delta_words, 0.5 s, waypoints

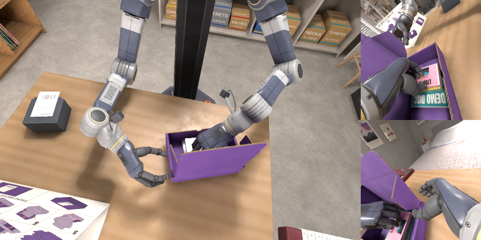R -19 585 180, 88 47 8, 8 0 -100, 52, tips 15 12 124, 21 79 126, 4 79 125, -13 80 122, -27 82 110. L 112 654 267, -12 99 -7, 89 14 44, 16, tips 21 -36 122, 21 -67 125, 4 -67 125, -13 -68 122, -27 -70 109. Base. Camera 1475, 5 86 50, 100 -5 0

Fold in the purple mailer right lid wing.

R left 56 down 2 near 6 tipaway 0 close 2t500501500i500500499m500500500r500500500l500500500 L left 2 down 14 away 3 tipaway 0 open 18t495518504l500500500 B500500501
